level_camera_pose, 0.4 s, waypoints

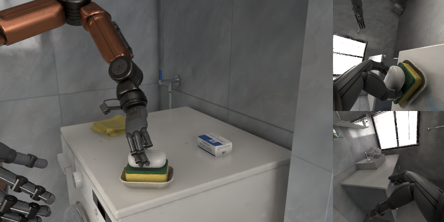R -154 184 332, 79 51 35, 40 2 -92, 81, tips 13 -10 103, 18 89 104, 3 90 105, -11 90 102. L -55 301 649, 33 94 -6, 1 6 100, 49, tips 12 -8 104, 20 -69 105, 5 -70 106, -9 -37 47. Camera 368, 0 28 96, 100 1 0
R462546333579551535540502408081t500500500i500500500m500500500r500500500 L486575412533594494501506600049t500500500i500500500m500500500r500500500

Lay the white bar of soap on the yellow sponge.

R461546333 L486576412533594494502506600048t500501500i500499500
